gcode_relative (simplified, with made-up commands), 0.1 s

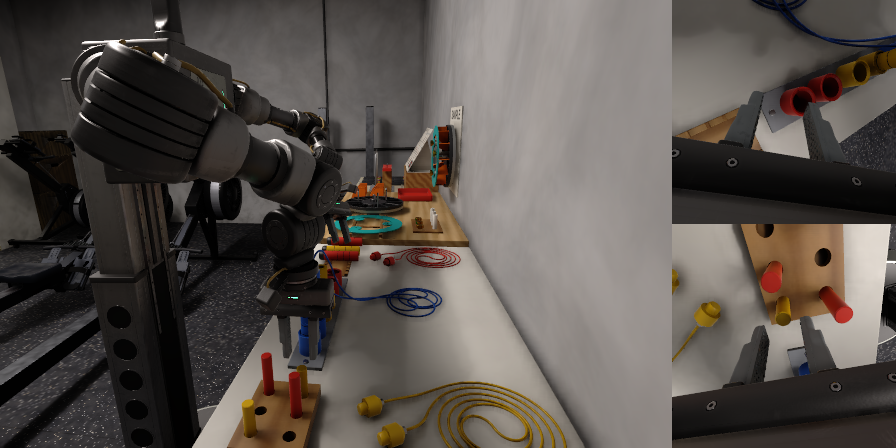R 375 -373 109, 0 0 -100, -100 9 0, 33. L 422 171 129, 26 -54 -80, -64 -72 27, 42. Base. Camera 473 -924 474, -6 96 -26, 100 5 -2

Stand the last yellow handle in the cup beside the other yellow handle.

T2 G91 G1 X5.6 Y25.0 Z-5.1 A3.8 B4.0 C3.5 S42.4
